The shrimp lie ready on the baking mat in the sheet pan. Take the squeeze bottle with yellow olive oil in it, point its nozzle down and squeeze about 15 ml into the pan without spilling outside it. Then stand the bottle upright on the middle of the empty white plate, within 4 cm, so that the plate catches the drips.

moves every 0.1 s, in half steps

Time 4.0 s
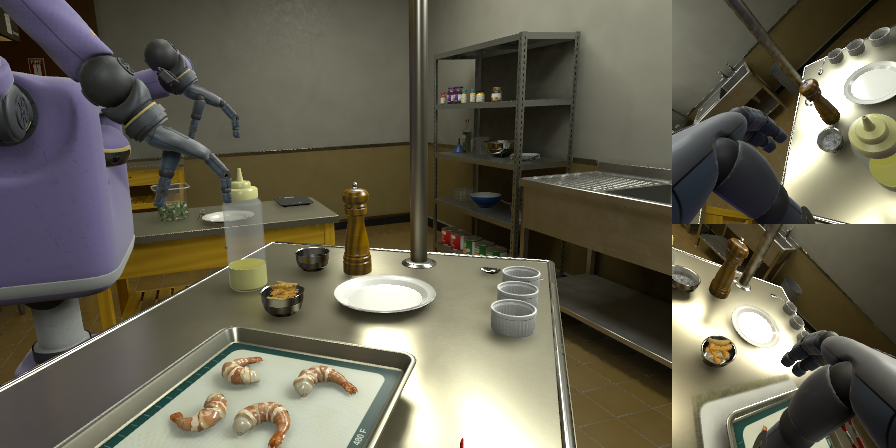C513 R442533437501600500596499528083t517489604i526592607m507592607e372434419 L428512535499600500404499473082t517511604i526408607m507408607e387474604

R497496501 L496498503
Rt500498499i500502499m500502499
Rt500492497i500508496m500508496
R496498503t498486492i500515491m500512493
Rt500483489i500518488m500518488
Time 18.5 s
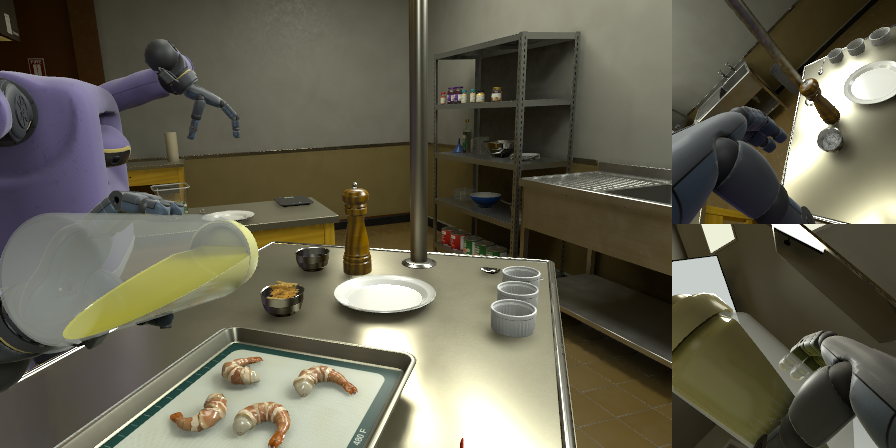C513 R460532348596500471506402521077t517491604i526583607m507583607e375505388 L428512535499600500404499473082t517511604i526408607m507408607e387474604

R493500510468512511500
R496500509467508513500
R498500510467504513500
R498498510467502513500
R499498511467502513500
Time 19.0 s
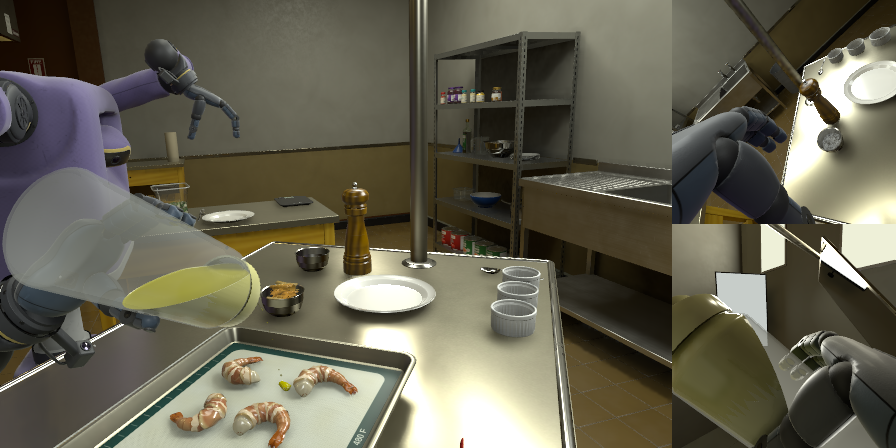C513 R460533350593500463521417552077t516491604i526583607m507583607e375500387 L428512535499600500404499473082t517511604i526408607m507408607e387474604

R499500511467500513500
R499500511467500513500
R501498512466500515500
R500498513466500515500
R499498515467500513500
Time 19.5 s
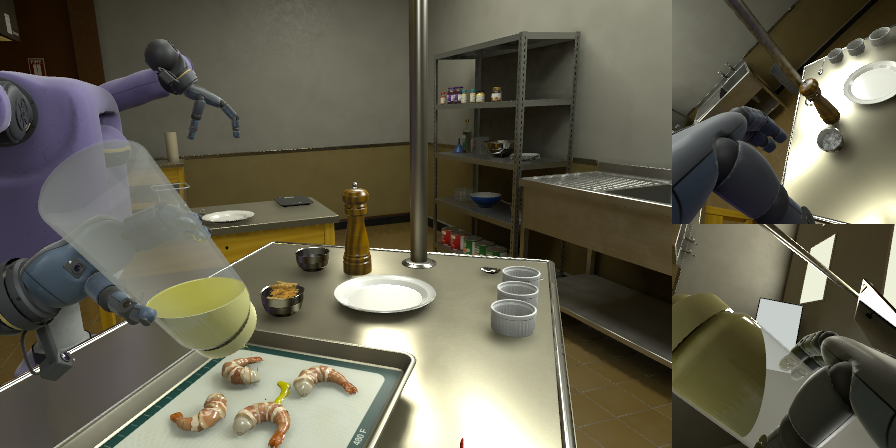C513 R461534352593500463530441575077t516491604i526583607m507583607e375495387 L428512535499600500404499473082t517511604i526408607m507408607e387474604

R500498513471498510500
R501498512475498510500
R500496509483500507500
R498494508489500504500
R496496505495500502500
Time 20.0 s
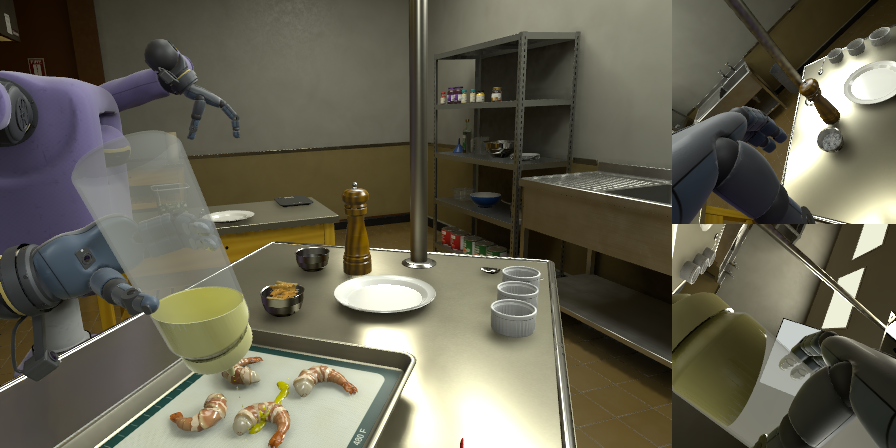C513 R462535355593500463534461585077t517491604i526583607m507583607e375490387 L428512535499600500404499473082t517511604i526408607m507408607e387474604

hold
hold
hold
hold
hold
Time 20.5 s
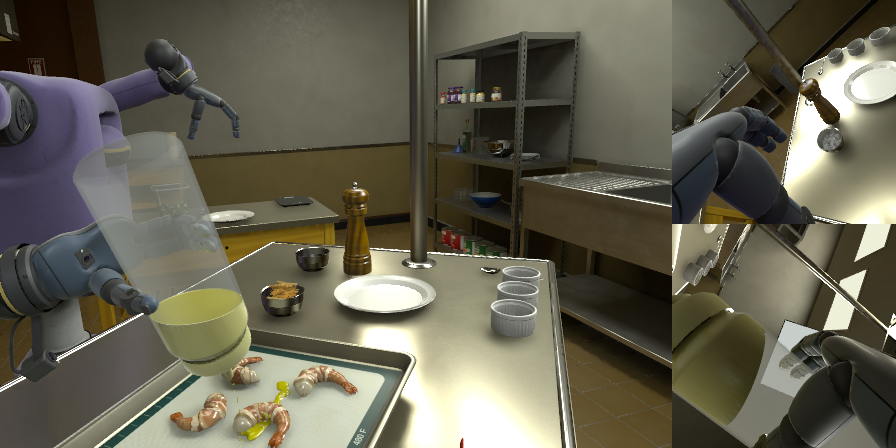C513 R462535355593500463534461586077t517491604i526583607m507583607e375490387 L428512535499600500404499473082t517511604i526408607m507408607e387474604

hold
R496494503
hold
hold
hold
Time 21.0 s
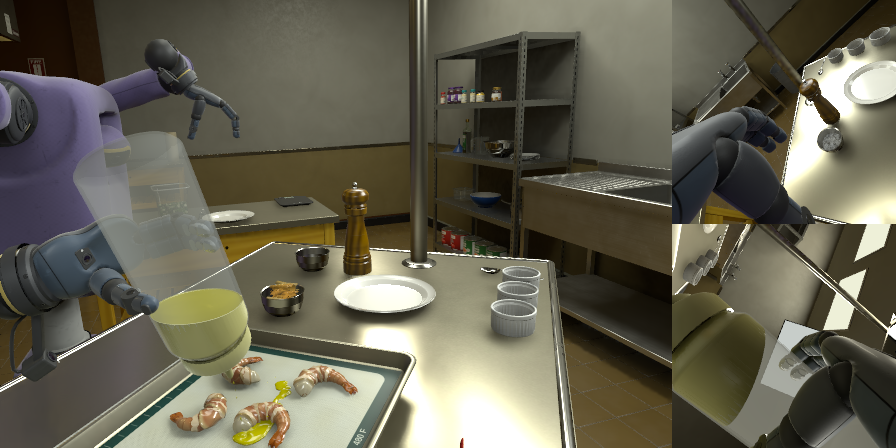C513 R462535355593500463534461586077t517491604i526583607m507583607e375490387 L428512535499600500404499473082t517511604i526408607m507408607e387474604

hold
hold
hold
hold
hold
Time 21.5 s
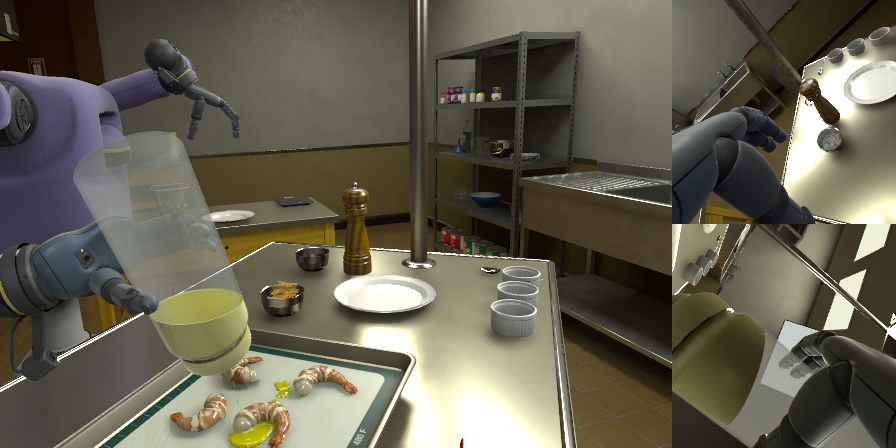C513 R462535355593500463534461586077t517491604i526583607m507583607e375490387 L428512535499600500404499473082t517511604i526408607m507408607e387474604

Rt500507501m500491501
hold
hold
hold
hold
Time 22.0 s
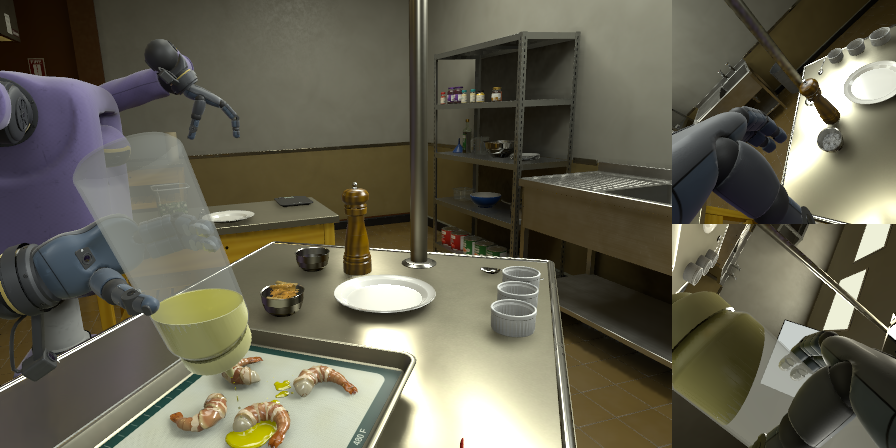C513 R462535355593500463534461586077t518491604i526583607m507583607e375490387 L428512535499600500404499473082t517511604i526408607m507408607e387474604

hold
hold
hold
hold
hold
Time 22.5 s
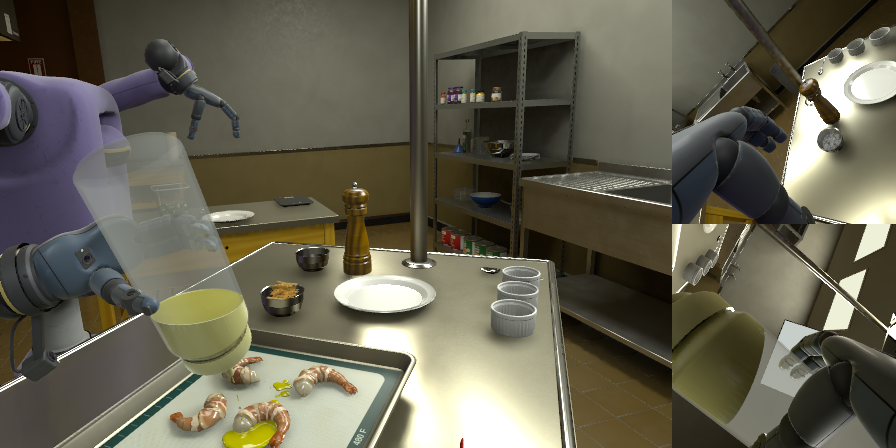C513 R462535355593500463534461586077t518491604i526583607m507583607e375490387 L428512535499600500404499473082t517511604i526408607m507408607e387474604

hold
hold
Rt497507501
hold
hold
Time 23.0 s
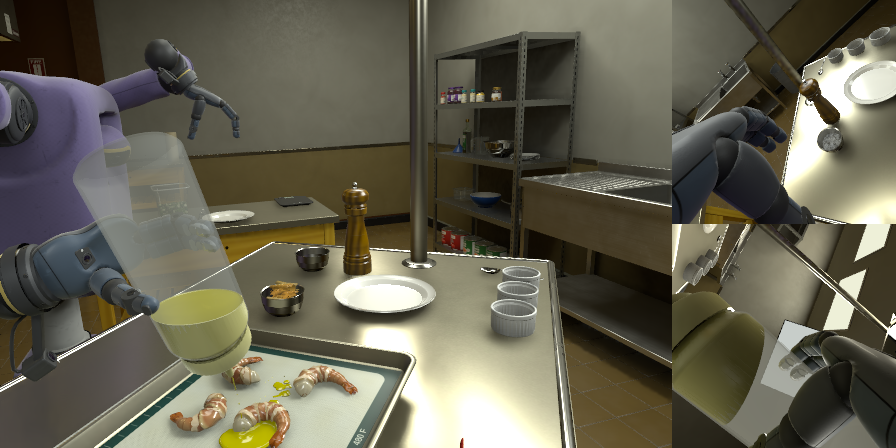C513 R462535355593500463534461586077t518491604i526583607m507583607e375490387 L428512535499600500404499473082t517511604i526408607m507408607e387474604

hold
hold
hold
hold
hold
